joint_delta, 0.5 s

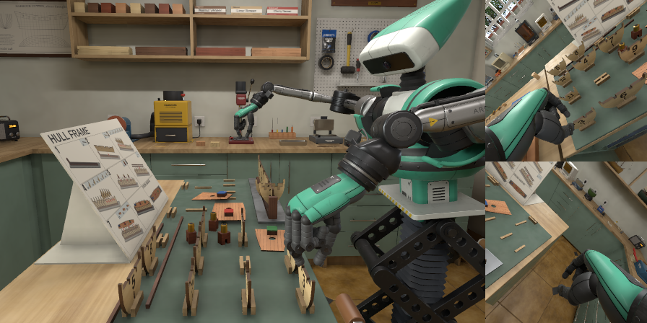R joints 127 78 -109 88 100 -63 -9, 547 -438 173, 0 0 -100, 96 28 0, 5, tips 15 33 124, 16 61 125, 6 43 74, -10 40 66, -22 39 60. L joints 59 122 -63 121 95 -38 13, 376 500 96, 1 0 -100, -99 -12 0, 4, tips 15 -33 124, 16 -61 126, 7 -43 74, -10 -41 66, -22 -39 60. Torso joints 241. Base. Camera 442 970 335, 8 -98 -19, -100 -8 1

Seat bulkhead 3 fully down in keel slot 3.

R500500500500500500500501t500499500i500500499m500500500r500500499l500500500 L495498494498487510505499t500500500i500500500m500500500r500500499l500500500 B500500500
